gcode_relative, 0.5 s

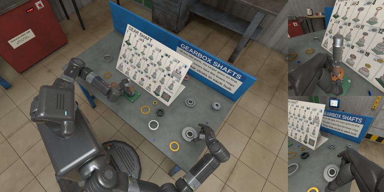R 551 -261 950, -21 45 -87, 91 42 0, 72, tips 15 -12 123, 15 106 124, 6 44 74, -10 40 66, -21 39 60. L 426 271 862, 59 -16 -79, -26 -96 0, 31, tips 16 -15 109, 16 -78 109, 6 -45 63, -10 -43 56, -22 -42 51. Base. Camera 124 -353 1924, 28 42 -86, 82 -57 -1

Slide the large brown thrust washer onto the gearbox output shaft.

T1 G91 G1 X0.0 Y0.0 Z0.0 A0.0 B0.0 C0.0 S71.7
T2 G91 G1 X-0.2 Y-0.5 Z-25.7 A0.0 B0.0 C0.0 S16.0
